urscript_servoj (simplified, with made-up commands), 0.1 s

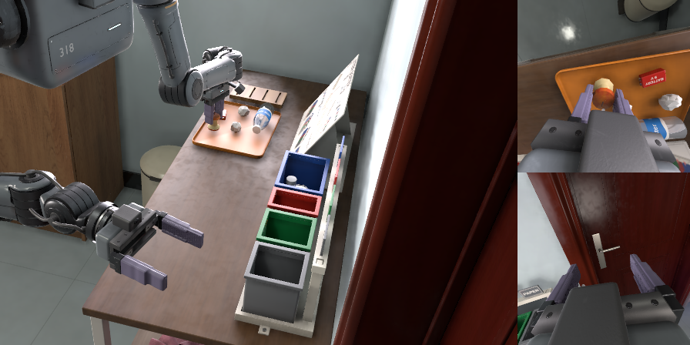R joints -33 19 -12 134 21 -12 6, 438 -246 1168, 100 0 -4, 0 -100 0, 94. L joints 8 6 93 79 59 -81 20, 7 630 839, 0 0 -100, 14 99 0, 39. Torso joints 602. Base. Camera 775 -765 1797, -31 74 -59, 89 44 9
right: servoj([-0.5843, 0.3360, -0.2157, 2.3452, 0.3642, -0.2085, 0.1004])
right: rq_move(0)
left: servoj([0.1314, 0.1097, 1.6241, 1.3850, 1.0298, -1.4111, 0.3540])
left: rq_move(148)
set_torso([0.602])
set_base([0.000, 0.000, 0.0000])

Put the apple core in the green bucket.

left: servoj([0.0728, 0.1033, 1.5486, 1.4287, 1.0981, -1.4924, 0.3562])
left: rq_move(175)
